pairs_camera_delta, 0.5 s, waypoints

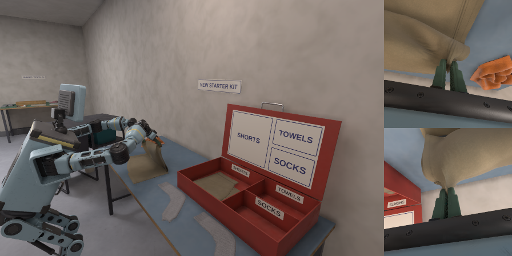R -254 116 1470, 50 64 58, -61 -21 76, 3. L -452 120 1796, 36 79 50, -60 -21 77, 10. Base. Camera 1561, 1 -97 -26

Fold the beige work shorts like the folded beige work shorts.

R: position x=-52 y=+38 z=-31 rotation rx=+4.6 ry=+1.7 rz=-5.7 grip=-3 | L: position x=-33 y=+20 z=-21 rotation rx=+4.0 ry=+1.8 rz=-5.6 grip=-4 | base forward=+0 left=+0 turn_left=+0.0
